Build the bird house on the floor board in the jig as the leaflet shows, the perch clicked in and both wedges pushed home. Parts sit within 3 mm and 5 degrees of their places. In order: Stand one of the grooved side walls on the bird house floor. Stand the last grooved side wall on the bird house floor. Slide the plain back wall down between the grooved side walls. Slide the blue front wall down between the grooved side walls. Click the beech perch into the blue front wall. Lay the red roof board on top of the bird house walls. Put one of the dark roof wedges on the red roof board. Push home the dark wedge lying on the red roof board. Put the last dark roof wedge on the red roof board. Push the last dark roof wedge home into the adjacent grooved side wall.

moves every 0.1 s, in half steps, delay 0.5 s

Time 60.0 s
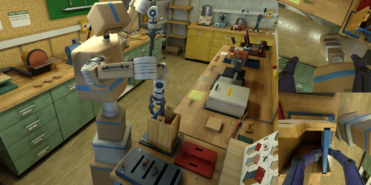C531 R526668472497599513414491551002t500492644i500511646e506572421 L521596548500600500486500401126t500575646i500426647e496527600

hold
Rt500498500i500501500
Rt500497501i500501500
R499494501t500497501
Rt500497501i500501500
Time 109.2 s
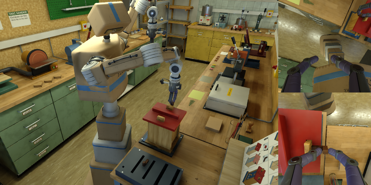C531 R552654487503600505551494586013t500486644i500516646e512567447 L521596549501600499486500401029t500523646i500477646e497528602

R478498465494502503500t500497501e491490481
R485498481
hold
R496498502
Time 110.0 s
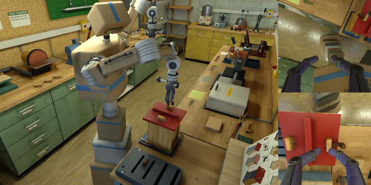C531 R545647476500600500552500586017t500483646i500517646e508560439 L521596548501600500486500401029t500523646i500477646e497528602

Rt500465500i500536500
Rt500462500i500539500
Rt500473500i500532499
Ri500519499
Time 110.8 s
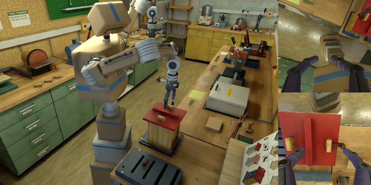C531 R545647476500600499552500586108t500436647i500561648e508560439 L521596549501600499486500401029t500523646i500477646e497528602

R497502500
R499514501503500500500
R499526501503502500500
R499534501
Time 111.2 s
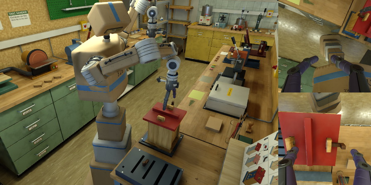C531 R545647476500600499552500586126t500426646i500574646e508560439 L521596549501600499486500401029t500523646i500477646e497528602

R500534500501502499500
R497530500
R497518500
R497506500
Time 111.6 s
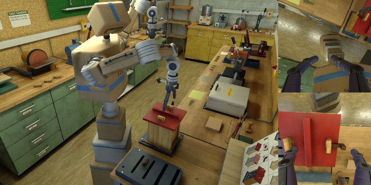C531 R545649476500600501552500586126t500425646i500574646e508561439 L521596549501600499486500401029t500523646i500477646e497528602

hold
hold
hold
hold
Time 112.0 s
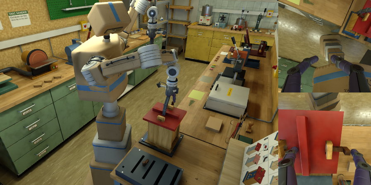C531 R545656476500600501553499585126t500425646i500574646e510566438 L521596549501600500486500401029t500523646i500477646e497528602

Rt500512500i500488500
hold
Rt500511500i500489500
Rt500502502i500494503
Rt500516505i500470506
Rt500534504i500444500
Rt500549500i500427489
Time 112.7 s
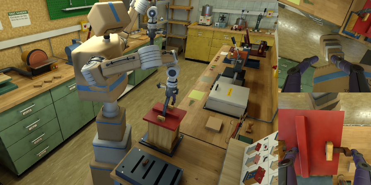C531 R545657476500600501553499585126t500428647i500571647e510567438 L521596549501600499486500401029t500523646i500477646e497528602

Rt500548498
Rt500549491i500448482
Rt500550490
Ri500449481
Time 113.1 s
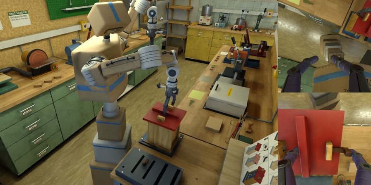C531 R545657476500600501553499585117t500433647i500566647e510567438 L521596549501600500486500401029t500523646i500477646e497528602

Rt500545491i500446481
Rt500543492i500444480
hold
hold
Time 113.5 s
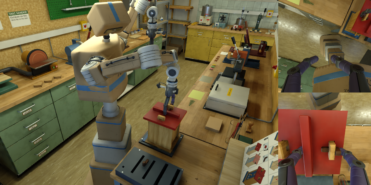C531 R545657475500600500553500585083t500443649i500543651e510566438 L521596548501600500486500401029t500523646i500477646e497528601

Ri500444481
hold
hold
hold
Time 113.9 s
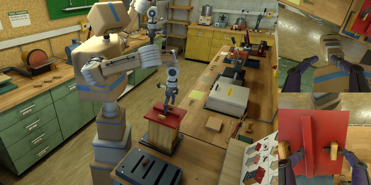C531 R545657475499600500553501585083t500446647i500546650e511566439 L521596548501600500486500401029t500523646i500477646e497528601

hold
hold
hold
hold
hold
hold
hold
hold
hold
hold
Ri500445481
hold
hold
hold
Rt500543493
hold
hold
hold
hold
hold
hold
hold
Rt500544493
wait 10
R499498504
R497498503
R496498502i500445481
R496498499
R496498499
R494498497
hold
R496498499
R496498499
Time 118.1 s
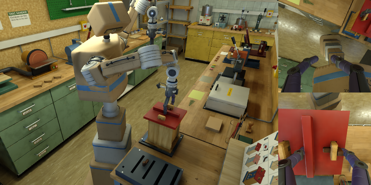C531 R545657475500600500553500585083t500447647i500547649e510566438 L521596548501600500486500401029t500523646i500477646e497528601

R496498499
R496496499
hold
hold
